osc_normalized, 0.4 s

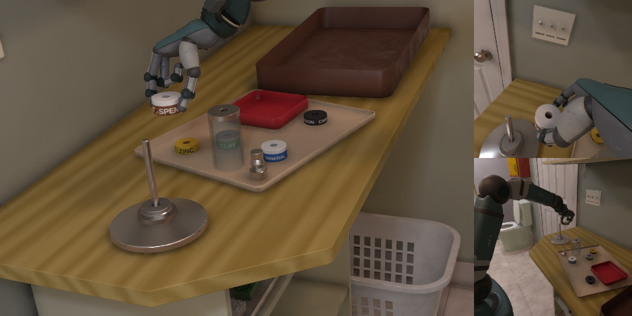R 703 140 184, 19 44 -88, 92 -39 0, 26, tips 15 18 124, 16 73 125, 6 45 63. Base. Camera 374 1159 565, 20 -89 -42, -98 -17 -10

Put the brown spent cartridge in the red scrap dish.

[-0.131, -0.566, -0.051, 0.009, 0.004, -0.221, 0.78, 0.000, 0.000, 0.000, 0.000, 0.000, 0.000, 0.000, 0.000, 0.000, 0.000, 0.000, 0.000]
